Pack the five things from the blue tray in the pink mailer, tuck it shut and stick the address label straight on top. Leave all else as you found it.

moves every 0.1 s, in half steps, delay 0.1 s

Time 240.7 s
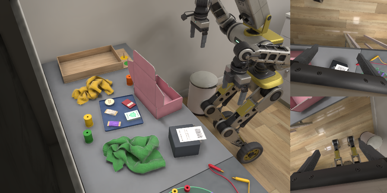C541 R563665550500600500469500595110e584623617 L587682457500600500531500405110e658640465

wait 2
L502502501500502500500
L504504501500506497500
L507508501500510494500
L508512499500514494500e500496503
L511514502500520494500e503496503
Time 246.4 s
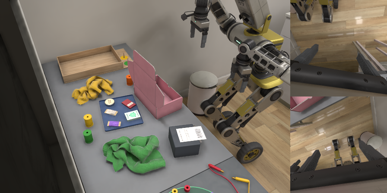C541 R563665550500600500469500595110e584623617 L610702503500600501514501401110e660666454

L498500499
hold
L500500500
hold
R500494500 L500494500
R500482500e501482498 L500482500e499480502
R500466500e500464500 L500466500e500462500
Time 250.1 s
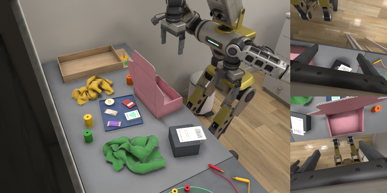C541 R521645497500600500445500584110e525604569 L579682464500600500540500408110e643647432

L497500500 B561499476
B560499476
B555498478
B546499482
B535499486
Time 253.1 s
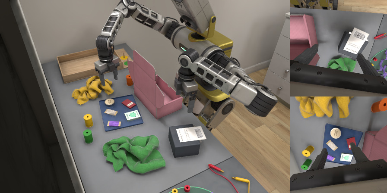C541 R447694500500600500577500564065e470622567 L534682447500600500529501404110e591647407

R490596505499518502500e473554500
R496562505e482538503
R499520502500502500500e493514502
hold
hold
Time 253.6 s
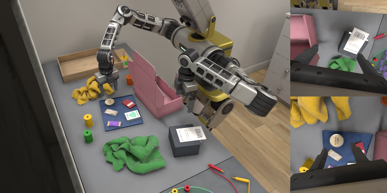C541 R445710501500600500584500555065e464632567 L534682447500600500529500404110e591647407

R500532497
R498564496
R497572497
R497558497
R501546498e490536499
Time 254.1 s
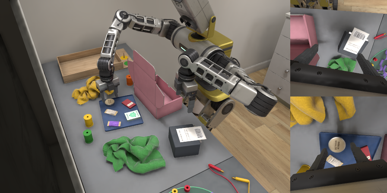C541 R445722501500600501584499555065e463638565 L534682447500600500529500404110e591647407

R500536500e490534502
R499520502
hold
hold
R500500500500500500496 L467522480502498494500
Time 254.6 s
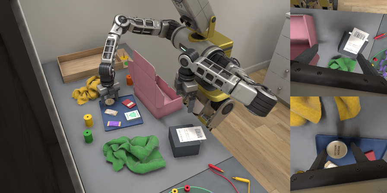C541 R445728500500600500584500555065e461644564 L534682447500600500529501404110e591647407

R500498500 L438542459504498490500
R498498499500500500496 L424550453503498487500
R500490500500500500496 L422548459503498487500
R500452500500500500496 L416546475503498487500e418496506
R502412501500500500496 L412544492502498489500
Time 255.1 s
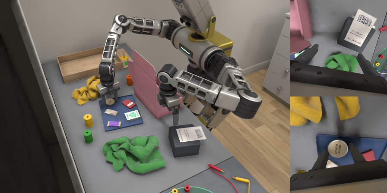C541 R445726501500600501584500555056e461643564 L517693438510599504531501405110e579648406

R499394513500502500496 L412536519502498491500
R498400530500502500496 L415528543502498491496
R499424560500500500496 L422516565
R498452588500500500497 L432506579500500497496
R499480605e513482598 L441500586501500498496e420490547
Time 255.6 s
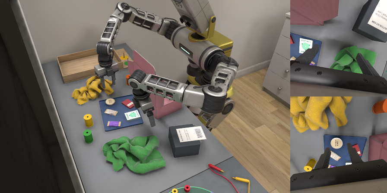C541 R445702510499600500584501554046e464632575 L495701448518598506533500405104e552648413

R501496609501502498500 L442500588501498498496e423490552
R516500607e516514607 L445502588501498498496e426496558
R532500604e521528611 L447510586501500498496e430504559
R549500596500502500500 L457538568501500498496e443518551
R568500583e537532598 L471562546501500498496
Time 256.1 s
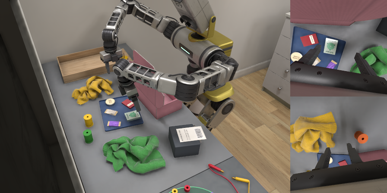C541 R449701539500600500585500553046e468632604 L479702471521598507533500406094e531647428

R584500568e534540583 L487548521500500500496
R593500552501502498500 L496516507500500503496
R601498527 L500500500502500501496
R605500498501502498500 L501500498500500500496
R595500463 L500500497500500500496
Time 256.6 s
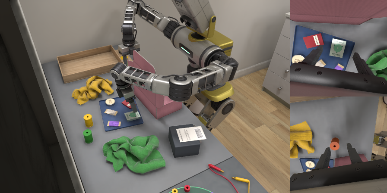C541 R473701553499600499585501552046e477640625 L477710475521597508533500406084e526651432

R586500437501502498500e468440412 L500500500500500500496
R576500418e466428383 L500500500500500500496
R566500409501502498500 L500500500500500500496
R561500402 L500500500500500500496
R558504402498502499500 L500500500500500500496
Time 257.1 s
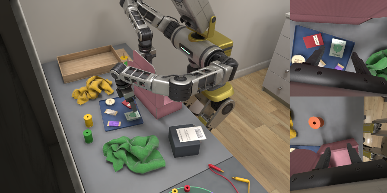C541 R494701534499600501586500551046e470626602 L477710475521597507533500406074e526651432

R556520408e499478370 L500500500500500500496
R548534423e504490382 L500500500500500500496
R531526452 L500500500500500500496
R511510481 L500500500
hold
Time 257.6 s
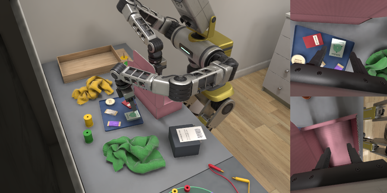C541 R505706516499600501586500550046e470621571 L477710475521597507533500406066e526651432

hold
hold
hold
L497546497
L494588498
L496588499
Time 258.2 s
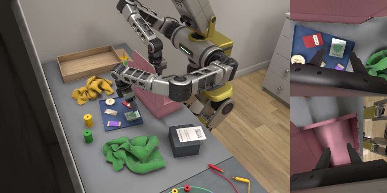C541 R505705516500600500586500550046e470621571 L477714475521597507533500406066e525653432

L498558499
L500530500
L500510500
hold
hold
